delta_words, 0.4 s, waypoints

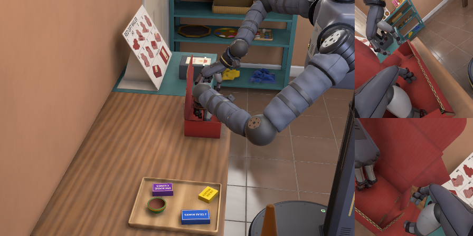R 131 894 1722, -7 100 0, -100 -7 0, 45, tips 15 17 124, 24 76 125, 7 77 125, -10 40 66, -21 39 60. L 115 947 1538, -1 100 1, -12 1 -99, 71, tips 15 -3 124, 24 -89 125, 6 -89 125, -10 -40 66, -21 -39 59. Base. Camera 1763, 0 51 86, 100 0 0

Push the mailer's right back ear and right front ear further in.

R left 7 down 25 near 36 cw 5 open 1t499500500i500501500m500500500r500500499l500500500 L right 1 down 10 near 1 tipright 1 close 15t499491500i500499500m499498502r500500500l500500500 B500500500
